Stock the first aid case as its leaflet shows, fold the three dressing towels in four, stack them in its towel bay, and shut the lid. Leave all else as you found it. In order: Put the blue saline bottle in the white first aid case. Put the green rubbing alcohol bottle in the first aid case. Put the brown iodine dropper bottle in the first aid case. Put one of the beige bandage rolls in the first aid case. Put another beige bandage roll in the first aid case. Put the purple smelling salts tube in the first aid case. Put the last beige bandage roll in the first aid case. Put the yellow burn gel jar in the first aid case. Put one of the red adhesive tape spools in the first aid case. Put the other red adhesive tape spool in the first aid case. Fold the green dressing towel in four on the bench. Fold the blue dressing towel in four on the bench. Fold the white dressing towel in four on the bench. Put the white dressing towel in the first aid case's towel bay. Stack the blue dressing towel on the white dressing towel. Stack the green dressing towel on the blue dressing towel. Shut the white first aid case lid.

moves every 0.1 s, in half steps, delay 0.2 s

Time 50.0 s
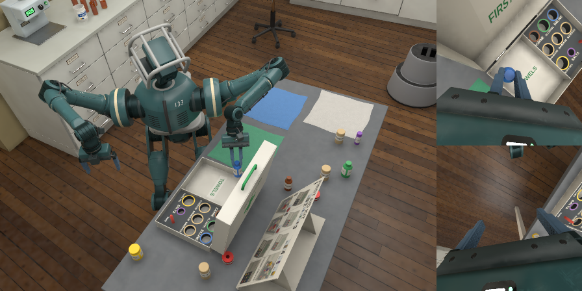C548 R360781480501600500600499508110e313724538 L494799492501587450400500499021e543742577

L477498480500498500500
L489498491
L497498498
hold
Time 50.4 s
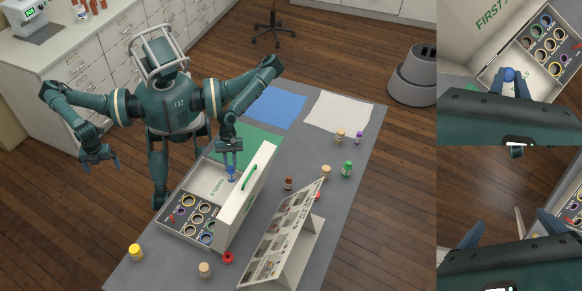C548 R360781480501600500600499508110e313724538 L488799486502587450400500496021e535732567

hold
L510498511500494500500
L521496523500486500500
L531494534500480500500
L538494541500474500500
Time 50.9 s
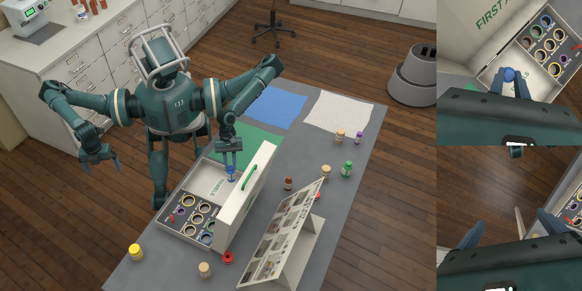C548 R360781480501600500600499508110e313724538 L489798488503587450400500493021e537733570

L542494546500470500500
L545492548501470498500
L548492547501468498500
L551492547500468500500
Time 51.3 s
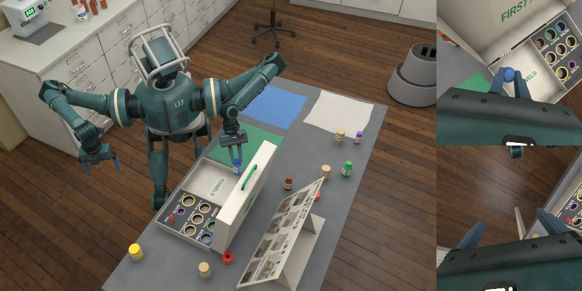C548 R360781480501600500600499508110e313724538 L496797495511587451403499476021e539736577

L553490543500476500500
L556490538501482498500
L556490536501486498500
L555490533501488498500
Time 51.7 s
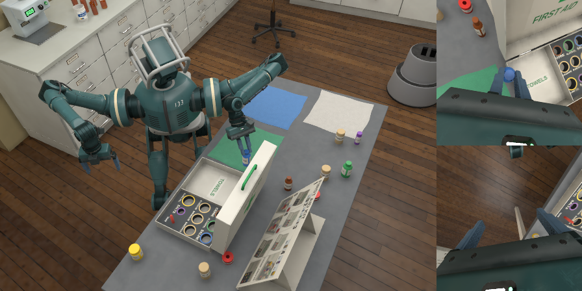C548 R360781480501600500600499508110e313724538 L507795506521587455410499456021e544745588

L556490531501488498500
L554492527501490498500
L543492523500492500500
L531494515500494500500
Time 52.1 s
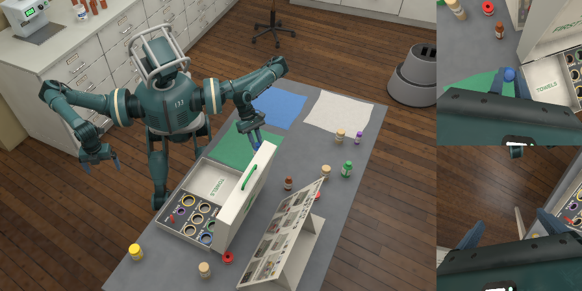C548 R360781480501600500600499508110e313724538 L521793514527587458415500447021e544754602

L516496508
hold
hold
hold
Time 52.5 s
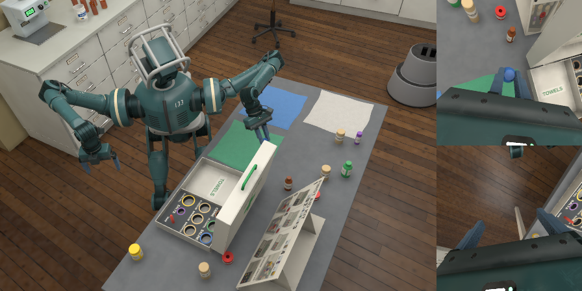C548 R360781480501600500600499508110e313724538 L526792516528587458417500444021e542753607

L500500500e506514494
Le517536485
L500500500500498500500e524550477
Le523550472
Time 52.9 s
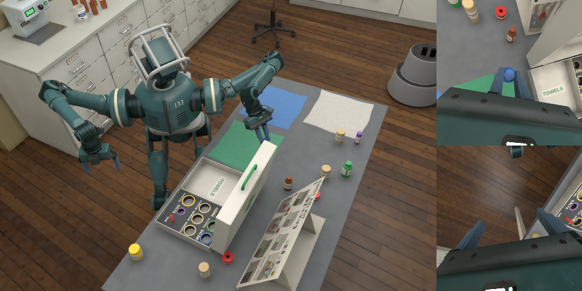C548 R360781480501600500600499508110e313725538 L526792516528587458417500444021e544757606

Le519546474
Le516544475
Le513538480
Le510532480
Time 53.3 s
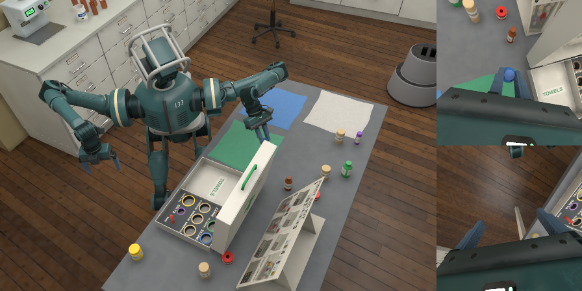C548 R360781480501600500600499508110e313725538 L526792516528587459417500444021e547765601

Le508526484
Le507522485
L502500501e506522487
Le504518486
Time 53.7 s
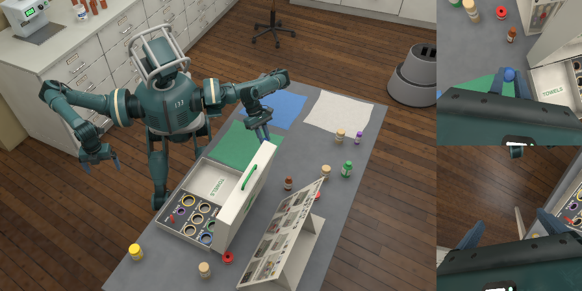C548 R360781480501600500600499508110e313725538 L526792516528587459417500444021e549773596

Le505516489
Le504514491
Re500502500 Le502514489
hold
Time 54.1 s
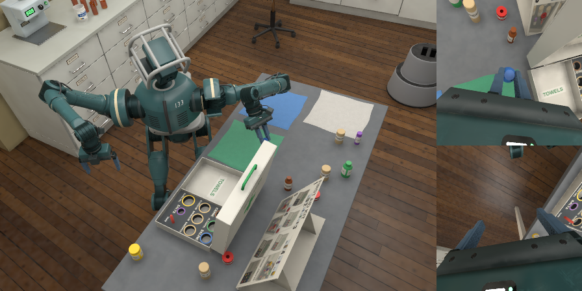C548 R360781480501600500600499508110e313725538 L526792516528587459417500444021e550777594

Re498500499 Le502512489
hold
hold
hold
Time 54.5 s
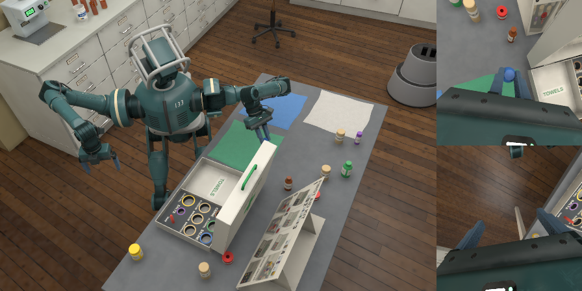C548 R360781480501600500600499508110e313725537 L526792516528587459417500444021e551779592

hold
L480500490500506500500
L459500479500514500500
L438502467500522500500
L422504459500528500500
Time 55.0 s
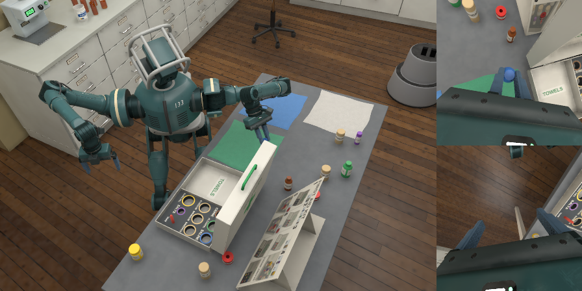C548 R360781480501600500600499508110e313725537 L523792515527587458416500446021e551778588

L414504452500530500500
L412504444499528502500e495466416
L417506440499522502500
L420506436499518502500
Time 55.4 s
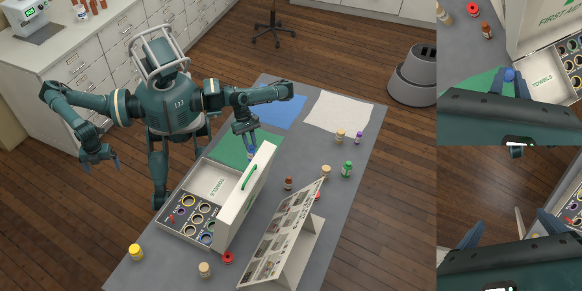C548 R360781480501600500600499508110e313725537 L508793507519587454407501463021e551774576

L426508434500514500500
L428508430500512500500
L431508427499512502500e460480415
L434508425499510502500
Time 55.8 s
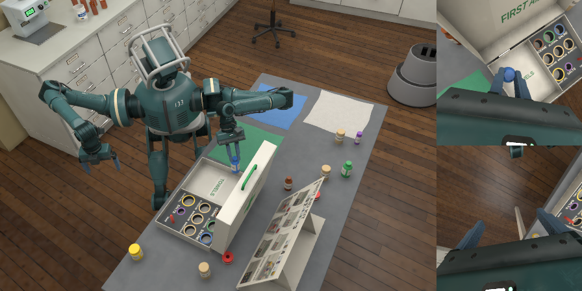C548 R360781480500600500600500508110e313725537 L489794491512587452403501477021e545766549

L441508422498508499500
L444510417498508499500
L449512413
L457512411499502502500
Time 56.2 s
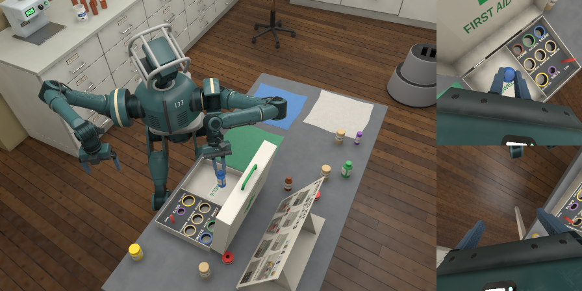C548 R360781480500600500600500508110e313725537 L475797474508587451401501484021e534763532

L463512410
L465512406e443500449
L468512408e442500453
L473510416e445504460
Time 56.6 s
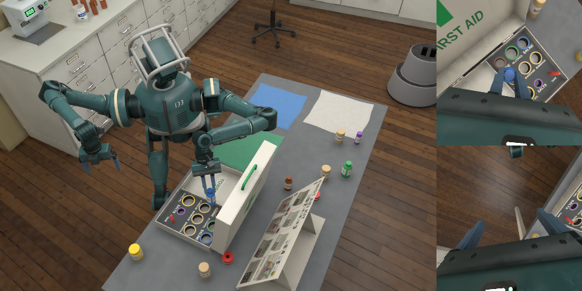C548 R360781480500600500600500508110e313725537 L465800454507587451401500486021e522764519

L480510430e455502471
L487506449e467500481
L494500472e480504487
Le497502498
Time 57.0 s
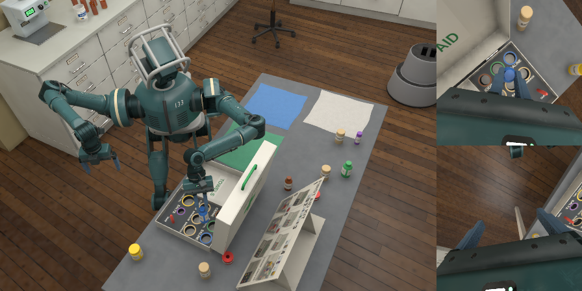C548 R360781480501600500600499508110e313725537 L459802437507587451401500486021e511764512

hold
hold
hold
hold
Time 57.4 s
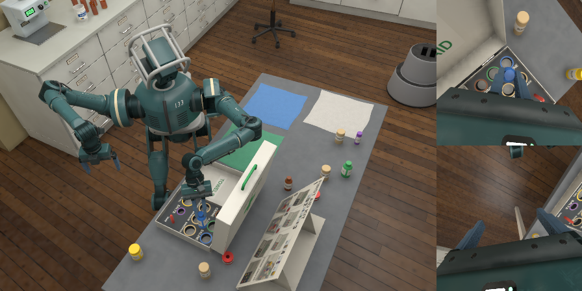C548 R360781480501600500600499508110e313725537 L459802435507587450401500486021e511765511

L504504491
L506508480
L505514470
L508516462
L507520467
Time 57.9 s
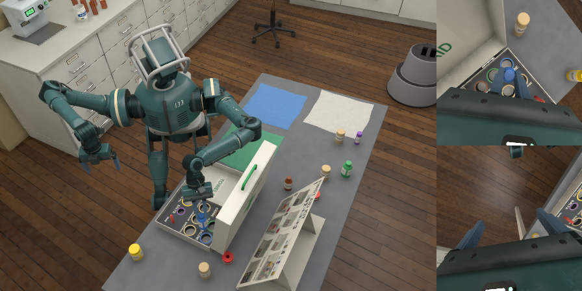C548 R360781480501600500600499508110e313725537 L459803433507587451401500486021e510765511

L505522474
L503518485
L500512496
L500508500
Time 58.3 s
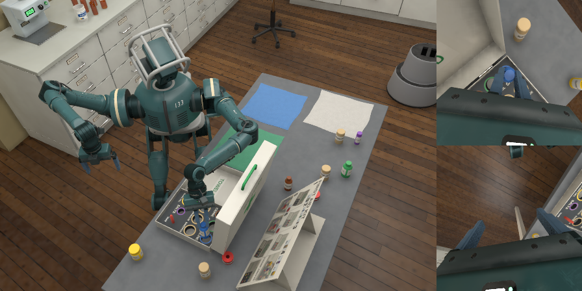C548 R360781480501600500600499508110e313725537 L461808425507587451401500486021e506768509

hold
hold
hold
L502502501
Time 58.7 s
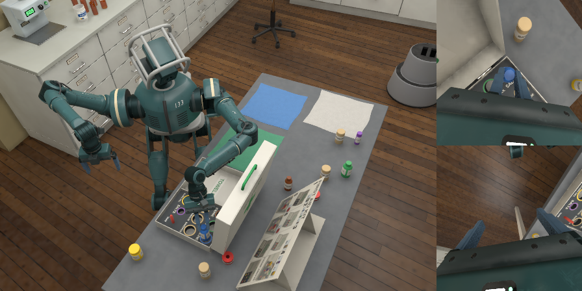C548 R360781480501600500600499508110e313725537 L461810425507587450401500486021e506769509

L502506501
L500508500
L500510500
L500512500
L500514500
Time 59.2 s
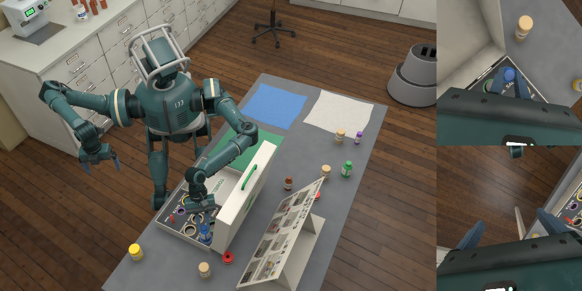C548 R360781480501600500600499508110e313725537 L461812425507587450401500486021e507770509

L500514500
L500512500
L500512500
L500512500
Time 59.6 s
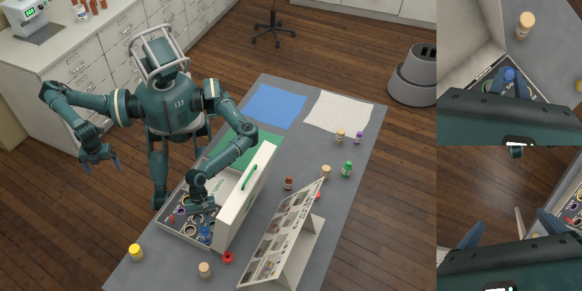C548 R360781480501600500600499508110e313725537 L461815425507587450401500486021e507771509

L500510500
L500506500
hold
hold
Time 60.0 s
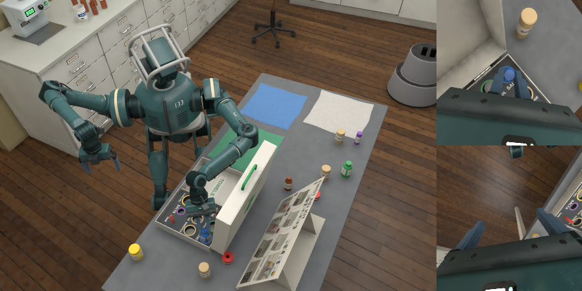C548 R360781480501600500600499508110e313725537 L461817425507587450401500486021e507772508

L500504500
L500506500
L500508500
L500510500
hold
hold
L500506500
L500502500
L500498500
L500494500
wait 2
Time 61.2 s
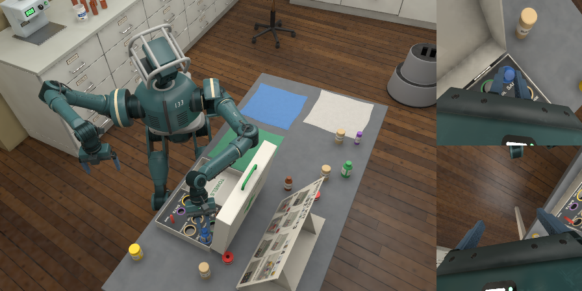C548 R360781480501600500600499508110e313725537 L461816425507587450401500486021e507772509

L500498500
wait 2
L500504500
L500510500
L500512500
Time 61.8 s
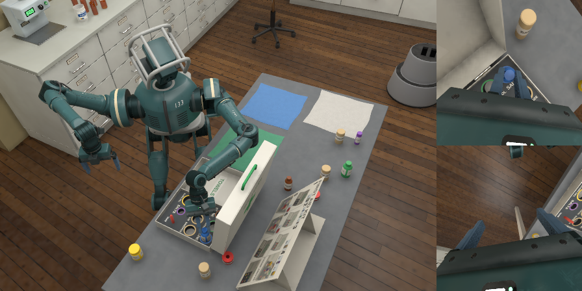C548 R360781480501600500600499508110e313725537 L461816425507587450401500486021e507772509

L500512500
L500518500
L500522500
L500526500
L500530500
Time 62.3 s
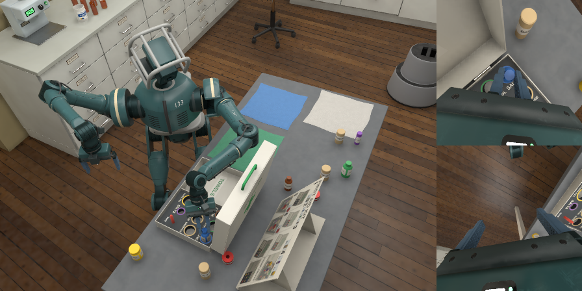C548 R360781480501600500600499508110e313725537 L461817425507586450401500486021e507772509

hold
hold
hold
L500524500
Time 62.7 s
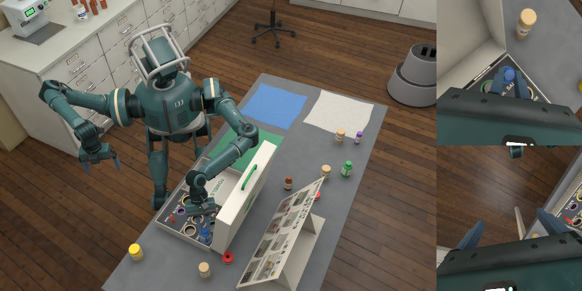C548 R360781480501600500600499508110e313725537 L461817425508586449401500486021e507772509

L500516500
L500508500
L500502500
L500496500
L500492500
hold
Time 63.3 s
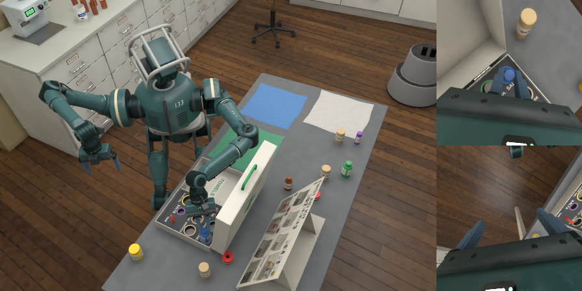C548 R360781480501600500600499508110e313725537 L461817425507586450401500486021e507772509

hold
hold
L500504500
L499508502
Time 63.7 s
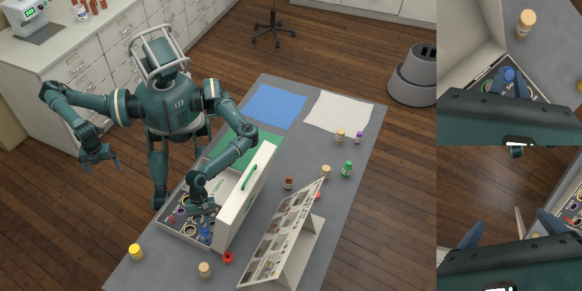C548 R360781480501600500600499508110e313725537 L461816425507587450401500486021e507772508

hold
L502502501500500500521
hold
hold
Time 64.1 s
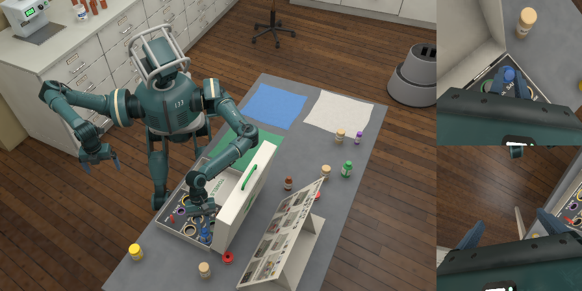C548 R360781480501600500600499508110e313725537 L461817425507586450401500486025e507772509

hold
hold
hold
L499486502
L500468504
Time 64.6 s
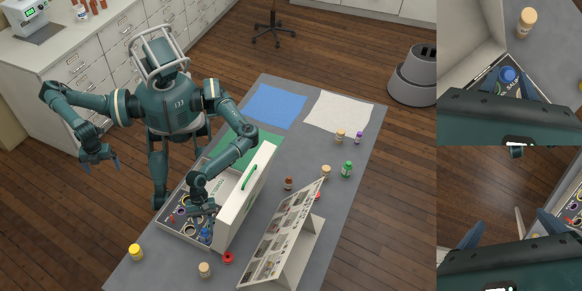C548 R360781480501600500600499508110e313725537 L461817425507587450401500486042e507772509

L500450512
L503442521500500500503
L510446544
L517460570500500500505
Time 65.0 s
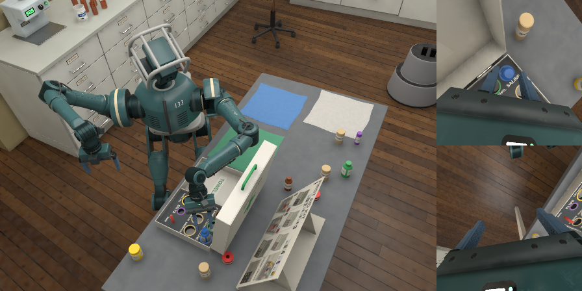C548 R360781480501600500600499508110e313725537 L461809427507586450401500486042e508768510

L523472586
L526482593502500501503
L527486596e560490548
L527488596501498498503e556488550
